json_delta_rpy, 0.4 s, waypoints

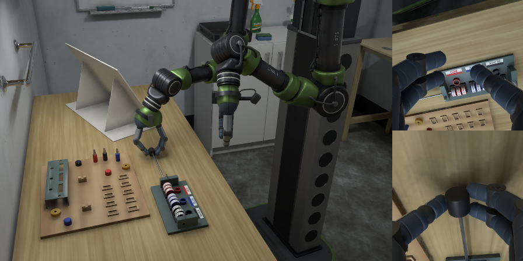R 496 -31 28, 2 20 -98, -99 10 0, 17, tips 0 -17 144, 12 17 145, -12 17 146. L 362 240 190, 0 0 -100, 42 91 0, 25, tips 0 22 145, 12 -20 146, -12 -21 147. Base. Camera 811 1077 710, -35 -81 -47, -92 39 1

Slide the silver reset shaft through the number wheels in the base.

{"right": {"position": {"x": 1.3, "y": 13.3, "z": 0.3}, "rotation": {"roll": 0.2, "pitch": -0.1, "yaw": 0.9}, "grip": 0.02, "thumb": {"thumb_x": 0.0, "thumb_y": 19.8, "thumb_z": -8.5}, "index": {"index_x": 0.0, "index_y": -19.6, "index_z": -8.6}, "middle": {"middle_x": 0.0, "middle_y": -19.3, "middle_z": -8.6}}, "left": {"position": {"x": -0.1, "y": -0.7, "z": 0.2}, "rotation": {"roll": -0.1, "pitch": -0.1, "yaw": 0.0}, "thumb": {"thumb_x": 0.0, "thumb_y": -0.3, "thumb_z": 0.0}, "index": {"index_x": 0.0, "index_y": -0.9, "index_z": 0.8}, "middle": {"middle_x": 0.0, "middle_y": 0.3, "middle_z": -0.3}}, "base": {"forward": 0.1, "left": 0.1, "turn_left": 0.0}}
